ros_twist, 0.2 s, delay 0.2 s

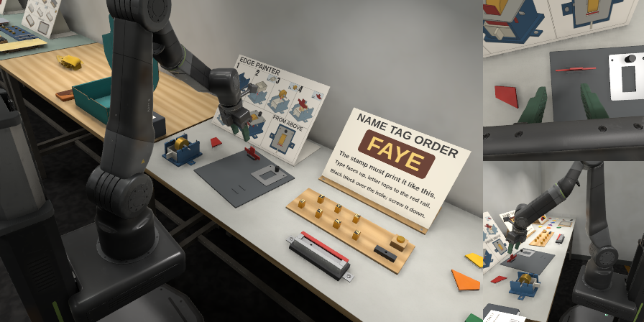R 530 102 105, 37 2 -93, 3 -100 0, 48. Camera -159 -689 714, 55 62 -57, 78 -62 7

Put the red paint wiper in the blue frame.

twist: {linear: {x: 0.037, y: -0.028, z: -0.033}, angular: {x: -0.01, y: 0.00, z: -0.03}}
gripper: {position: 0.048}
